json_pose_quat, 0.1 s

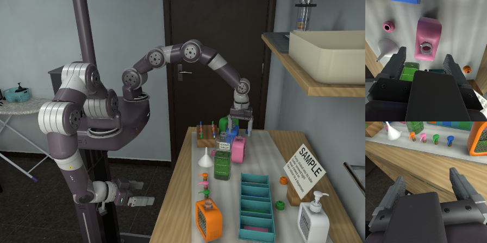R 224 -274 101, 71 58 -40, 63 -78 -1, 94. L 572 153 166, 0 0 -100, 98 -22 0, 80. Base. Camera 518 -1069 742, -16 90 -40, 99 17 -3
{"right": {"position": [0.224, -0.274, 0.101], "rotation": [0.186, -0.791, -0.278, -0.513], "gripper": 0.094}, "left": {"position": [0.572, 0.153, 0.166], "rotation": [0.001, 0.780, 0.626, 0.001], "gripper": 0.080}, "base": [0.000, 0.000, 0.000]}

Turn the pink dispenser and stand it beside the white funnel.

{"right": {"position": [0.224, -0.274, 0.100]}, "left": {"position": [0.572, 0.153, 0.159], "rotation": [0.001, 0.777, 0.629, 0.001]}}
